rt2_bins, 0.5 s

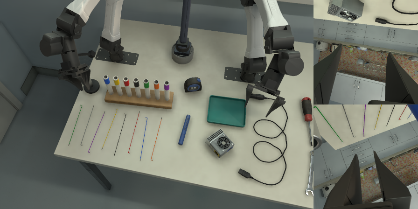R 328 -326 138, 65 30 -70, -17 95 25, 26. L 304 315 143, 77 -24 -59, 28 96 -1, 75. Camera 823 112 1031, -46 -15 -87, -22 97 -5

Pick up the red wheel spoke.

0 195 178 139 111 188 115 166 166 88 173 98 126 103 0
